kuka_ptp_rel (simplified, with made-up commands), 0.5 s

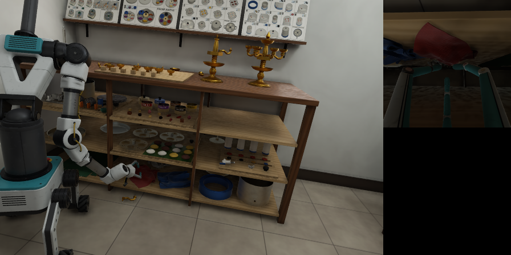R joints 10 -9 44 62 -46 32 -21, 404 -497 153, 81 -35 -46, 55 71 43, 35, tips 0 -24 199, 21 12 200, -21 12 200. Torso joints 25. Base. Camera -1095 -475 1016, 92 -23 -33, -21 -97 10

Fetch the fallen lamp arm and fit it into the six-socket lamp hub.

PTP_REL {A1 -16.72, A2 11.49, A3 -20.39, A4 13.53, A5 -9.40, A6 -21.17, A7 29.00}
